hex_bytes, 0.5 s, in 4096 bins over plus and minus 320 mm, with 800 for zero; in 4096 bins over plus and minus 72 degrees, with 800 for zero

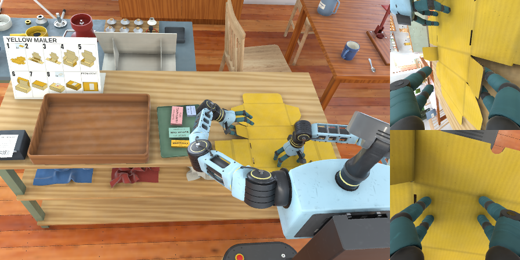R 506 1258 814, 0 100 2, -96 1 -27, 80, tips 19 -48 131, 19 48 131, -19 50 131, -19 -48 131. L 307 1206 958, 85 53 6, -53 85 -4, 80, tips 19 48 131, 19 -48 131, -19 -48 131, -19 48 131. Base. Camera 1275, 5 79 61, 100 -7 0

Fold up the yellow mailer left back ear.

8008008008068097FF48B8008008008008008008007F08028008008008017168F38008008004AB800800800800800800800800800800800800800800800
